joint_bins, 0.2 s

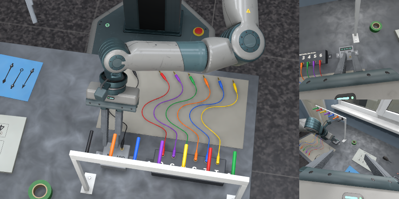R joints 38 67 -10 144 -106 82 36, 516 -297 295, 68 34 -65, 43 -90 -2, 128. L joints 64 11 -71 95 -144 94 67, 702 -28 65, 51 -3 -86, -7 -100 0, 20. Torso joints 627. Camera 1219 150 1298, -47 -6 -88, -10 99 -2

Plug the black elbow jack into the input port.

128 128 128 128 128 128 128 255 126 136 128 139 123 124 129 40 128
